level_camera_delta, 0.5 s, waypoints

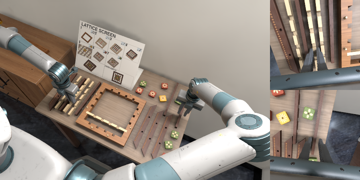R 312 882 428, 0 100 0, 91 0 -43, 25. L -311 908 501, 0 100 0, 91 0 -42, 11. Base. Camera 940, 5 84 54, 100 -5 0

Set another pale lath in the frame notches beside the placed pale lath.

R500500500 L601451462500433505489
